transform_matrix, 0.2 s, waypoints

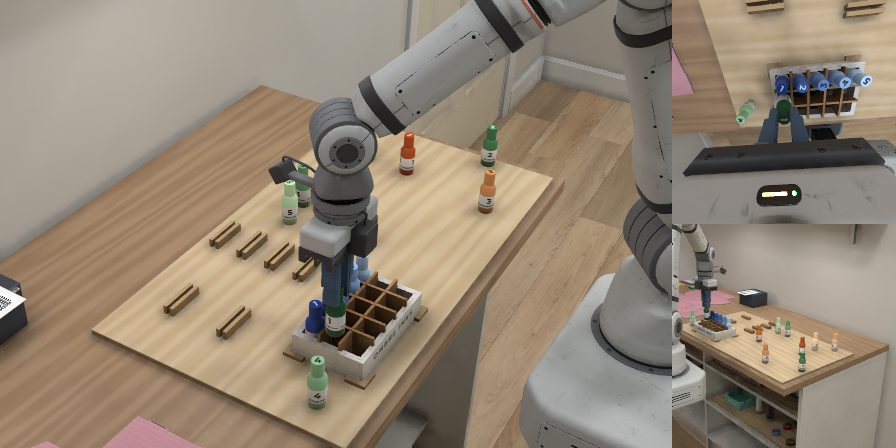R 395 289 125, 0 0 -100, 5 -100 0, 16. Camera -103 1093 894, 43 -69 -58, -84 -55 3
matrix: 0.999 0.046 -0.002 0.395 0.046 -0.999 0.002 0.289 -0.002 -0.002 -1.000 0.125; gripper: 0.016

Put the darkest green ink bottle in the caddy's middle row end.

matrix: 0.999 0.046 -0.001 0.393 0.046 -0.999 0.002 0.289 -0.001 -0.002 -1.000 0.114; gripper: 0.000
